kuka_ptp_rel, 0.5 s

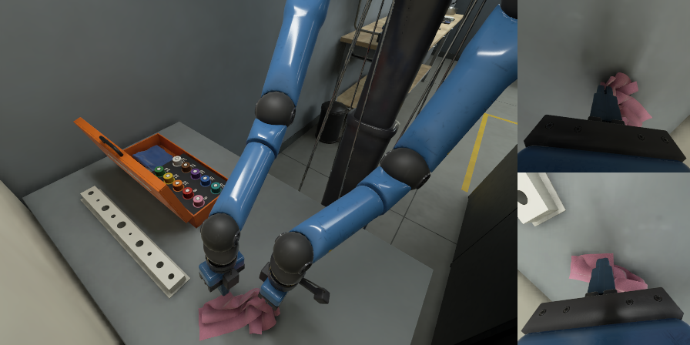R joints -17 35 40 1 -71 -61, 614 -49 49, 8 4 -100, -98 20 -7, 0. L joints -17 21 64 2 -80 -71, 556 64 50, 8 -6 -100, 100 4 8, 2. Torso joints 845. Base. Camera 774 164 701, -58 -44 -69, -63 77 4

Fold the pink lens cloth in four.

R: PTP_REL {A1 0.36, A2 -0.92, A3 2.88, A4 0.73, A5 -2.44, A6 -1.49}
R: GRIP(15.0)
L: PTP_REL {A1 0.10, A2 -0.80, A3 2.54, A4 -0.19, A5 -1.34, A6 -0.04}
L: GRIP(0.0)
